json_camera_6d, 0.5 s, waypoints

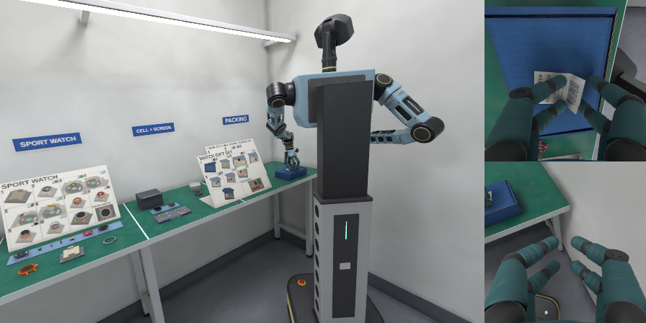R 650 -27 1436, -11 47 87, 98 -12 18, 14, tips 19 -15 131, 19 15 131, -19 15 131, -19 -15 131. L 356 45 1613, 15 98 13, 59 2 -81, 26, tips 18 36 132, 19 -6 130, -19 -5 130, -19 22 131. Base. Camera 506, -8 -97 -23
{"right": {"position": [0.650, -0.027, 1.436], "rotation": [-0.187, -0.873, 0.450, 0.976, -0.115, 0.183], "gripper": 0.014, "thumb": [0.019, -0.015, 0.131], "index": [0.019, 0.015, 0.131], "middle": [-0.019, 0.015, 0.131], "ring": [-0.019, -0.015, 0.131]}, "left": {"position": [0.356, 0.045, 1.613], "rotation": [0.796, -0.198, 0.573, 0.588, 0.022, -0.809], "gripper": 0.026, "thumb": [0.018, 0.036, 0.132], "index": [0.019, -0.006, 0.130], "middle": [-0.019, -0.005, 0.130], "ring": [-0.019, 0.022, 0.131]}, "base": [0.000, 0.000, 0.000]}

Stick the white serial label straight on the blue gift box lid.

{"right": {"position": [0.649, -0.026, 1.436], "rotation": [-0.187, -0.873, 0.451, 0.977, -0.116, 0.181], "gripper": 0.014, "thumb": [0.019, -0.014, 0.131], "index": [0.019, 0.015, 0.132], "middle": [-0.019, 0.015, 0.131], "ring": [-0.019, -0.014, 0.131]}, "left": {"position": [0.360, 0.040, 1.608], "rotation": [0.795, -0.197, 0.573, 0.588, 0.025, -0.808], "gripper": 0.027, "thumb": [0.018, 0.037, 0.132], "index": [0.019, -0.006, 0.130], "middle": [-0.019, -0.005, 0.130], "ring": [-0.019, 0.030, 0.131]}, "base": [0.000, 0.000, 0.000]}
